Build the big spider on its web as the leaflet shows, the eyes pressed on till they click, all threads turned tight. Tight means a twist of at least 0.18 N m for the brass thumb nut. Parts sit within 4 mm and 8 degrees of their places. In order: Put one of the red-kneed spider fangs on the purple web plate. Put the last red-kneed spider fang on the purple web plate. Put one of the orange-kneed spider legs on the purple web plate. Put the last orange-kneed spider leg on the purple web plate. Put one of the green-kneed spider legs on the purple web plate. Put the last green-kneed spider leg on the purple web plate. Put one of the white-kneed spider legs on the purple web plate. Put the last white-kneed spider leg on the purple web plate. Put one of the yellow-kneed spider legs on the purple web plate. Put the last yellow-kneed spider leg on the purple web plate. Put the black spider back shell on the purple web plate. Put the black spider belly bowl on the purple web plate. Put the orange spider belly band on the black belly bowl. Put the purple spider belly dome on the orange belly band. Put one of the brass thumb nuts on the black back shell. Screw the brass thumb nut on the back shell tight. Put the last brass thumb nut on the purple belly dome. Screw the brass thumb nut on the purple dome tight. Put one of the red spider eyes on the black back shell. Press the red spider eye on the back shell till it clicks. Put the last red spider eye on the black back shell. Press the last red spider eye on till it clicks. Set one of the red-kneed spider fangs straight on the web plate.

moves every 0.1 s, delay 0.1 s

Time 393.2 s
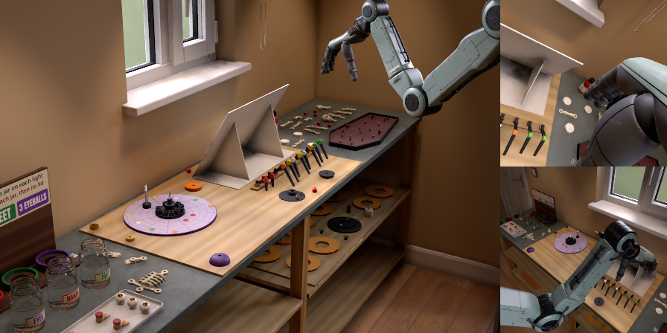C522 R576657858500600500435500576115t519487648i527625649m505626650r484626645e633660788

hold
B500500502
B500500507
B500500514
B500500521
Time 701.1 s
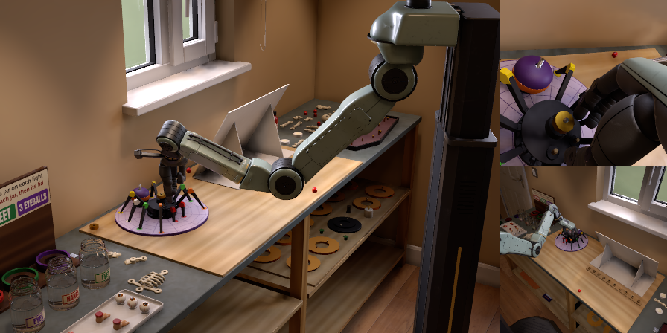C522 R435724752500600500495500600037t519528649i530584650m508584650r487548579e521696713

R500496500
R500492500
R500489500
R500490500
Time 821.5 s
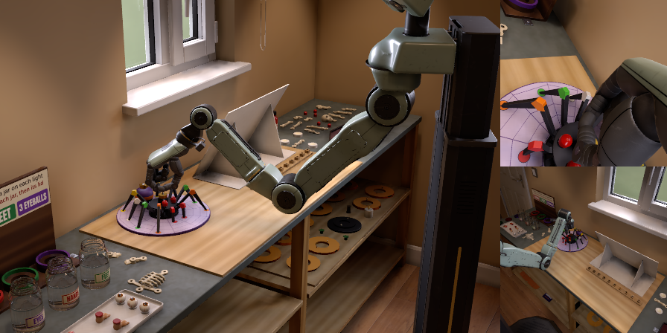C522 R432720746499600500400499493000t521549627i525561630m508552579r486550570e526714729

Rt502504497i502497497
Rt501499502i500503504
Rt498482516i496523519m500500503r500499501
Rt497457523i494550522m500500507r500498506
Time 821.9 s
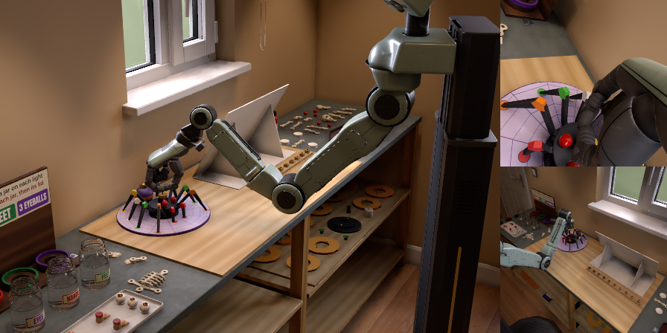C522 R432720746499600500400499493000t522548629i526564633m508552576r486551567e526714729

Rt499443515i495556511m500500510r500500508
Rt499454503i498536499m500500510r500500509
Rt500478498i499518495r500499507
Rt499493499i499507498
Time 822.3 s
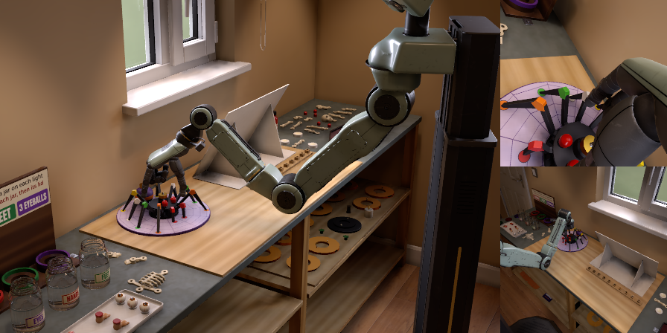C522 R432720746499600500400499493078t520490648i521622649m508552588r486550577e526714729

Rt500498500
Ri500499500
hold
hold
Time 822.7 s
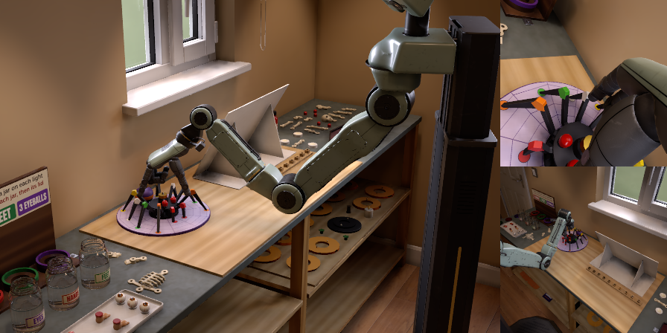C522 R432720746499600500400499493084t519486647i520625648m508552589r486548580e526714729

R499498498501500500500
R498496496502499499500t500501500
R498496496503499499500i500499501
R498497496504499500500t500502501i499491502
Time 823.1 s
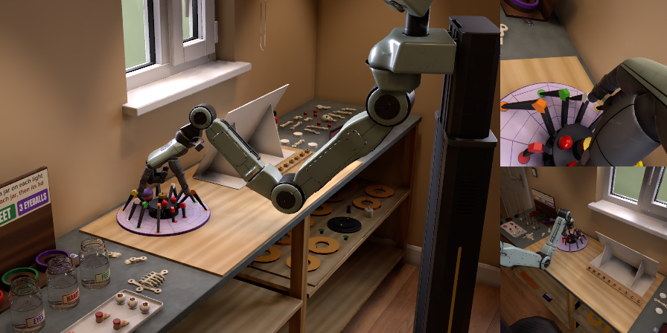C522 R431719745500600502400500493083t520487647i520625648m508552589r486548580e525714728

R498497494504499500500t500505501i500487502
R498496492505499500500t500508501i500486501
R499497489506499500500t500510501i500489500
R499498486507499499500t500511500i500490500
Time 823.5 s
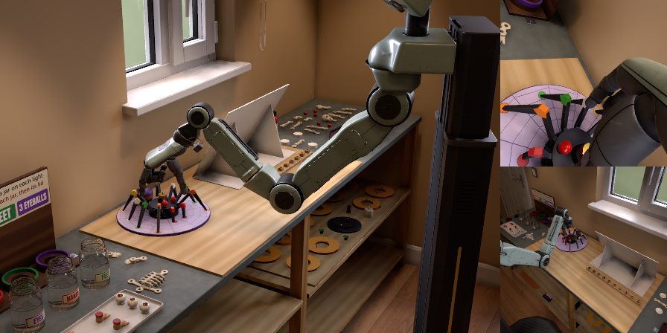C522 R430718741500599510400501491066t520495649i520609650m508552589r486548580e524714725

R499498486508499499500t500511500i500490500
R499497485508498500500t500511500i500489500
R501498483509498500500t500510500i500489500
R503499481509498500500t500511500i500489500
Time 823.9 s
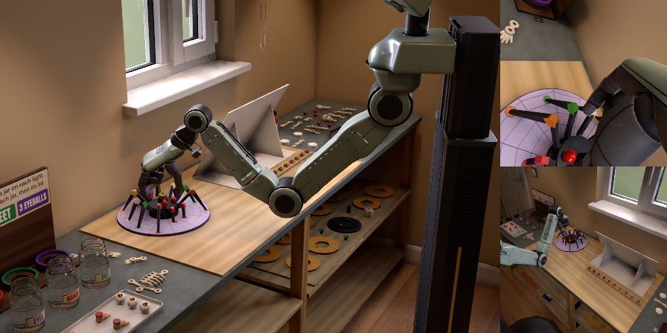C522 R430717736500598521401503489049t520507649i520597650m508552589r486548580e523714718

R505500478509498501500t500511500i500489500
R505500477510497501500t500511500i500489500
R505500477510497501500t500511500i501489500
R505500479509497501500t500510500i500495500
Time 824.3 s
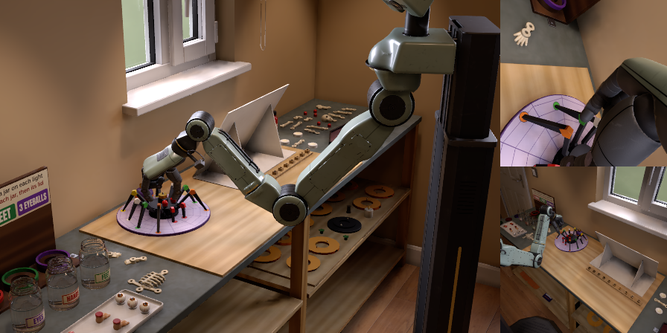C522 R432716726498593537401503486026t520522649i520582650m508552589r486548580e526717710

R507501489508495501500t500510500i501495500
R509502499506492501500t500510500i500497500
R509502504504490502500t500503499i501493499
R509502505503490502500t501515496i502481495m500500497r500501497
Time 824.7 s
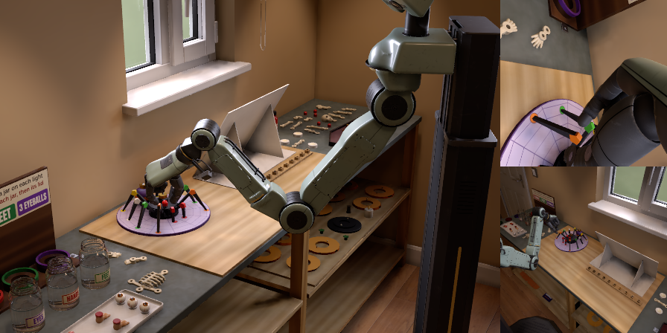C522 R435717724491589545403503475012t520533649i521576650m508552589r486548580e531721708

R508502505503491502500t500501500i499500500m500500501r501500500
R507503507503491501500t500501501i499506501m500500501
R506503511501491501500
R504502514500492501500r500500501
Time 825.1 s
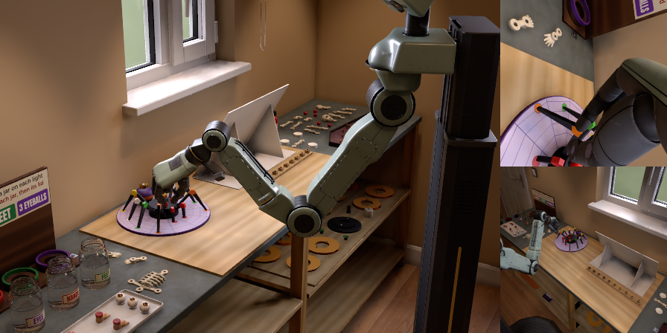C522 R438717726483587547407502463008t520536648i521575650m508552590r487548579e536724711

R503502515500492501500
R503502514500492501500
R503502512500494501500
R502502510500496500500
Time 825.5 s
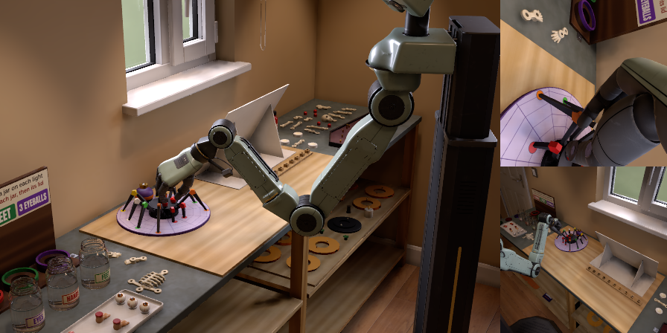C522 R439718733476586544413500451009t520536648i521576650m508552590r487548580e539725715

R501502508500496500500
R500502507500497500500
R501502506499497500500
R501502505
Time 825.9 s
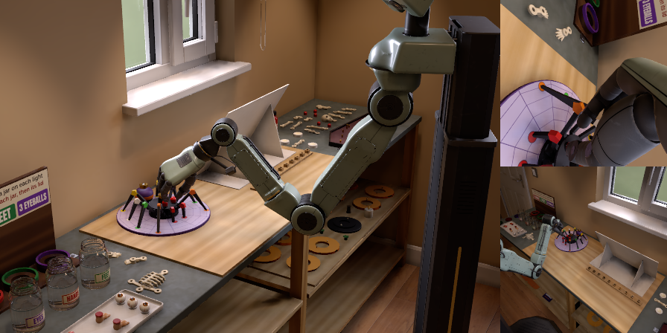C522 R439719736473587542415500447009t520536648i521576650m508552590r487548580e539725718

R500501504500499500500
hold
R500500500
hold
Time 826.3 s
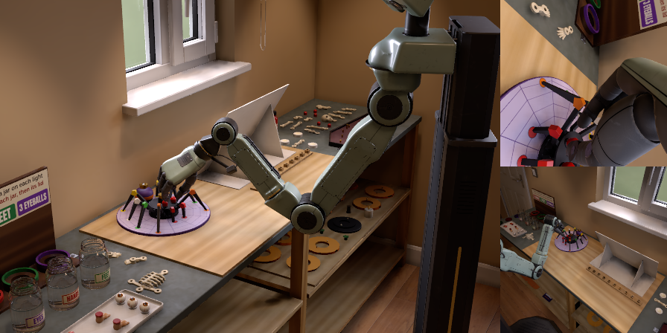C522 R439720737473587542416500446009t520536648i521576650m508552590r487548580e539726718

R500501500
R500507499
R500513499
R501515500
R501514500
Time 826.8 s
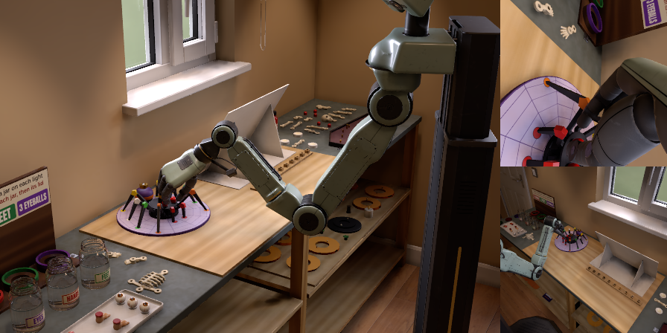C522 R439723737473587542416500446009t520536648i521576650m508552590r487548580e542727718

R500512500
R500509500
R500507500
R500505500t500502500i500499500
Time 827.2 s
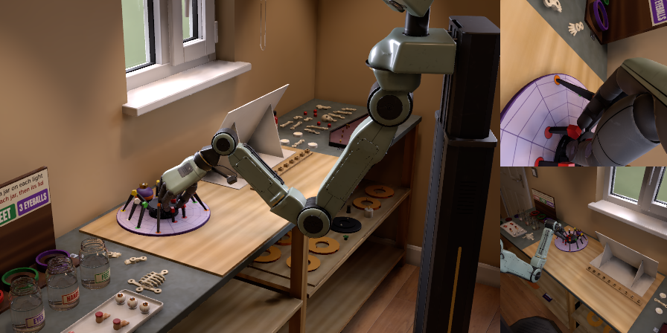C522 R439729737473587542416500446009t520536648i521576650m508552590r487548580e545728717

Rt500505500i501496500
hold
Rt499504500i500496500
Rt500504500i500496500
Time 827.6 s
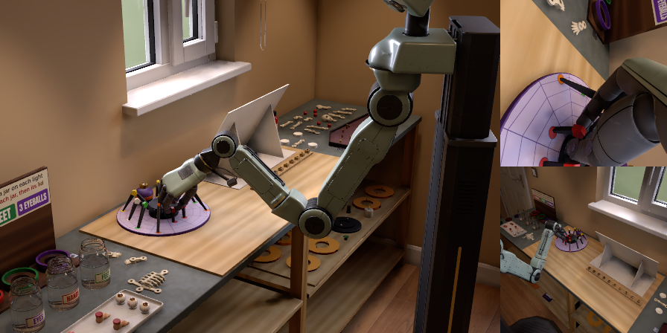C522 R439729737473587542416500446003t520540649i522573650m508552590r487548580e545729717

Rt500504500
Rt500504500i500496500
Rt500504500i501496500
Rt500500499i500499500
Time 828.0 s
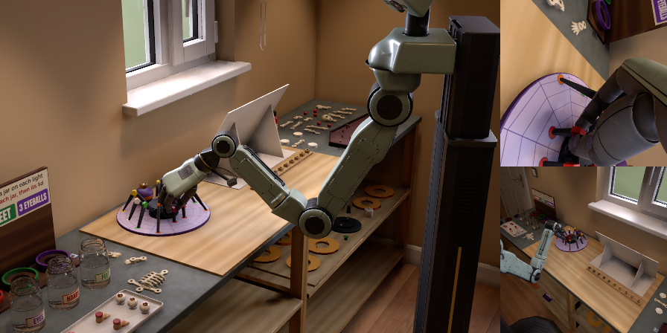C522 R439729737473587542416500446000t519544649i522569650m508552590r487548580e545729717

Rt500504499i500497499m500500499r500500499
Rt501507497i501493497m500500496r500500496
Rt501510497i501491497
Rm500500496r500500496
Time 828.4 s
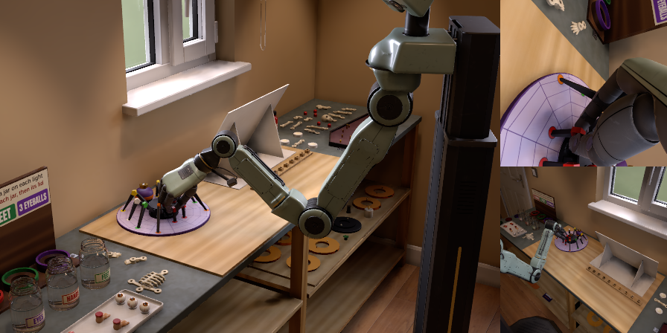C522 R439729737473587542416500446000t520545648i522568650m508552587r487548577e545729717

Rm500500496r500500497
Rm500500496r500500497
Rm500500496r500500497
Rm500500496r500501497
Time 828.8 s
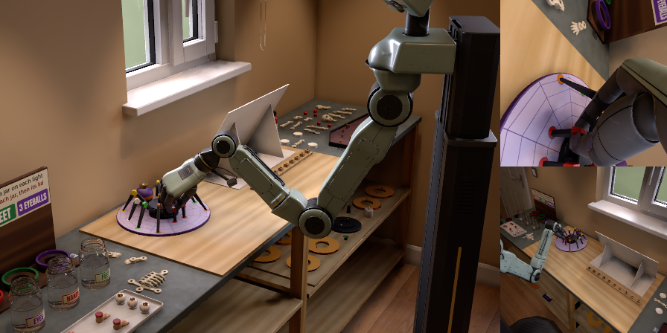C522 R439729737473587542416500446000t519545648i522568650m508553582r487548573e545729717

Rm500500496r500501497
hold
Rm500501497r500501497
hold
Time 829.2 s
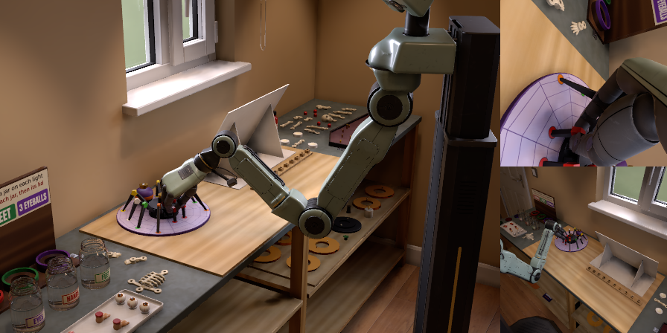C522 R439729737473587542416500446000t519545648i522568650m508554577r487550568e545729717

hold
R500501500t501504499i501496499
Rt500499500i500499500m500499501r500499501
Ri500501500
R500500500t500499500r500500501
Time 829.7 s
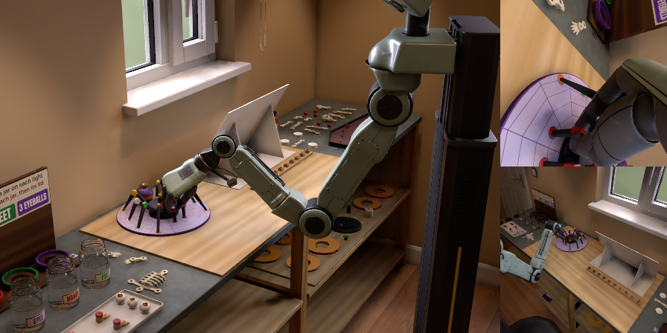C522 R439729737473586542416500446000t519544648i522568650m508553577r487549569e545729717

R500499500i500501500
R500498500t500499500i500502500
R500497500t500495500i499505500m500500501r500500501
R500494500t500494500i499506500m500501504r500499505
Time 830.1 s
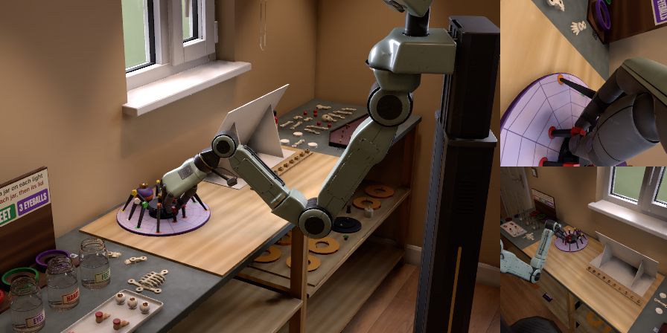C522 R439729737473587542416500446001t519542648i522571650m508553578r487550569e545728717

R500485500m500500505r500499507
R500476500t500497500r500499507
R500471500m500498505r500500505
R500470500t501498500i500501500m500499505r500500503
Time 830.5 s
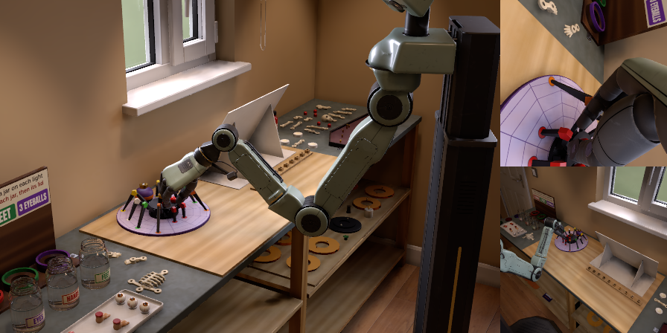C522 R439721737473586542416500446008t519537648i521576650m508553582r487549577e540726718

R500472500t500495501i499505500m500499504r500500502
R500477500t500492501i499508500m500500503
R500487500t500489500i499510500m500501502
R500496500t500489500i499511500m500501502
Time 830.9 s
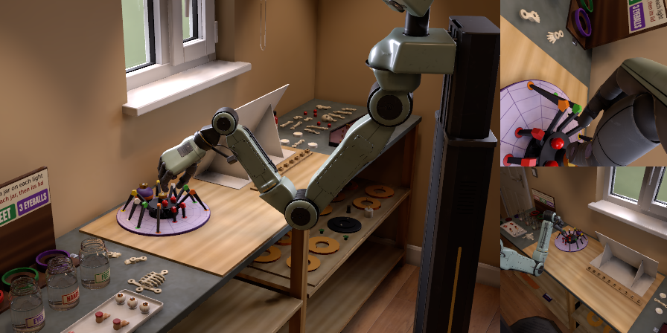C522 R440710737473586542416500446019t519529649i520583650m508552588r487549579e534722720

Rt500488500i499511500
Rt500489500i500511500
Rt500489500i500511500
Rt500492500
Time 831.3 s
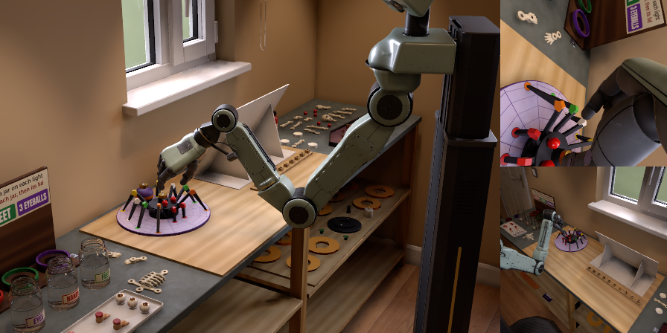C522 R440710737473587542416500446040t519515649i520598650m508552589r487549579e534722720

hold
hold
R500498500
R500492500e500492500
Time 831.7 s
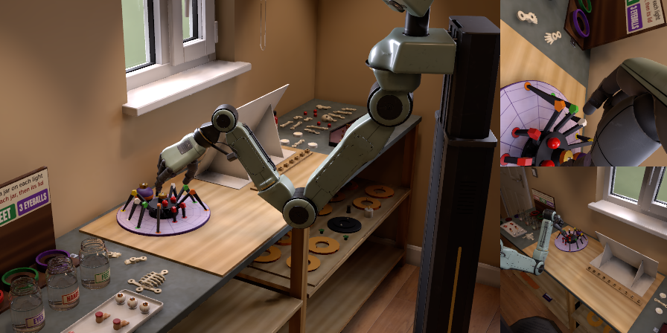C522 R440710737473587542416500446047t519511649i519601650m508552589r487549579e533722720

R500484500e500483500
R500477500e499478500
R500473500e496476501
R500476500e498478501
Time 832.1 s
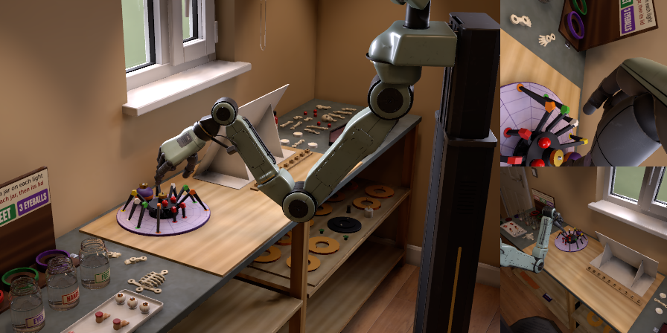C522 R439702737473586542416500446047t519511649i519601650m508552589r487549579e533713720

R500479500e500479500
R500480500e500479500
R500480500e500480500
R500481500e501481500
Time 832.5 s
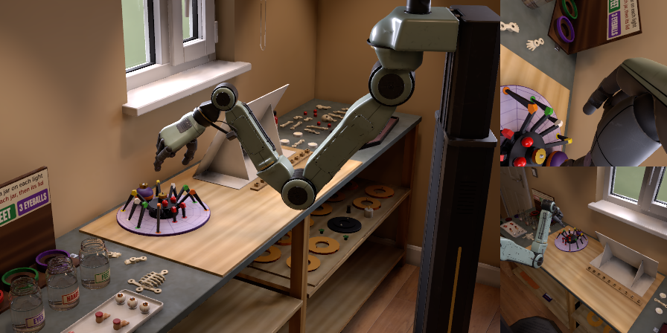C522 R439691737473587542416500446047t519511649i519601650m508552589r487549579e532704720

R500482500e501481500
R500486500e504483499
R500493500e504490499
hold
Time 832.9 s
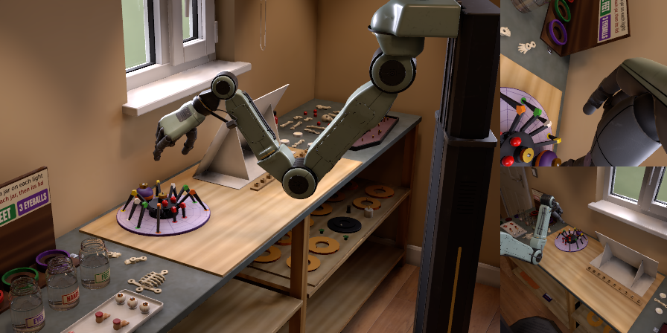C522 R439685737473587542416500446047t519511649i519601650m508552589r487549579e534697720

hold
hold
hold
hold
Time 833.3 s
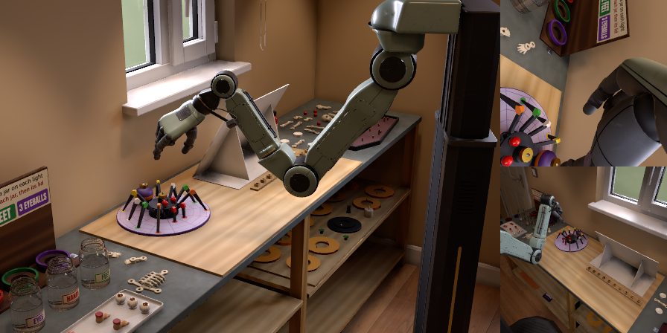C522 R439685737473587542416500446047t519511649i519601650m508552589r487549579e534697720

hold
hold
hold
hold
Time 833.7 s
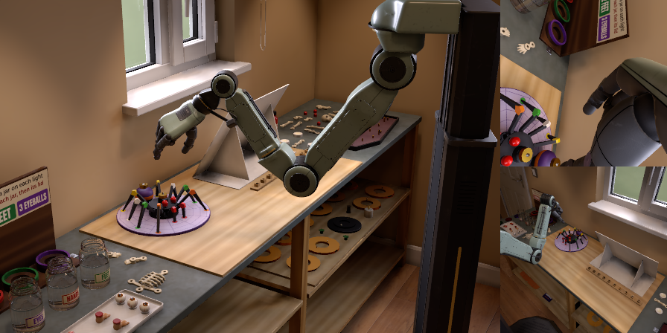C522 R439685737473587542416500446047t519511649i519601650m508552589r487549579e534697720

hold
hold
hold
hold
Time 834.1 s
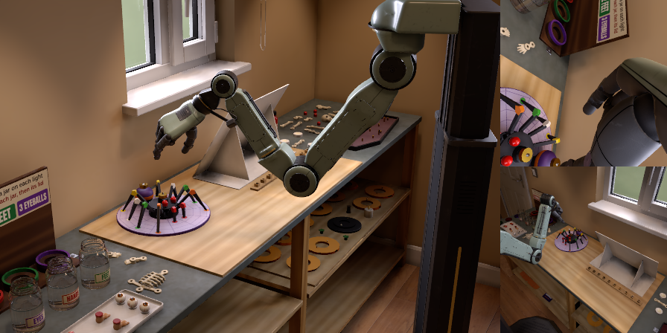C522 R439685737473586542416500446047t519511649i519601650m508552589r487549579e534697720

done
